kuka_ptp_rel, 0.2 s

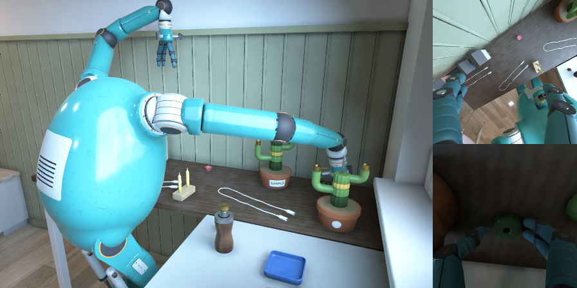R joints 79 66 -79 41 94 -62 -41, 594 -576 764, 12 -16 -98, 82 57 0, 62, tips 0 -40 145, 12 39 147, -12 39 146. L joints 151 71 -87 91 -49 111 -47, 400 186 1256, 0 0 -100, -28 -96 0, 126, tips 0 75 145, 12 -74 147, -12 -74 147. Torso joints 435. Base. Camera -512 -925 1319, 71 64 -30, 67 -75 -1

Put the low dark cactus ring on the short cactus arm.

R: PTP_REL {A1 -0.19, A2 -0.69, A3 0.15, A4 -1.15, A5 0.14, A6 -0.03, A7 -0.08}
R: GRIP(63.7)
L: PTP_REL {A1 -0.01, A2 -0.06, A3 -0.01, A4 -0.05, A5 -0.01, A6 0.00, A7 0.00}
